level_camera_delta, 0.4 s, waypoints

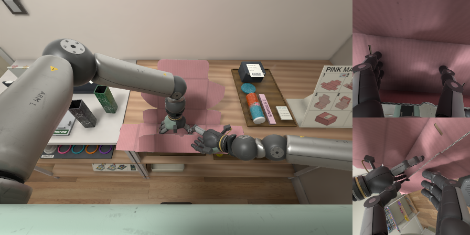R 75 607 311, -57 65 49, 49 76 -43, 44, tips 0 -32 145, 23 32 147, 0 30 147, -23 30 147. L -6 685 372, 0 100 0, 100 0 0, 126, tips 0 73 145, 23 -71 147, 0 -71 147, -23 -71 147. Base. Head 0 56. Camera 1563, 0 83 56, 100 0 0

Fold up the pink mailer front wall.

R502506508500500499497t500502500i500497500m500498500r500498500 L498510500500501499485t500489503i500504501m500504501r500505502 B500500500
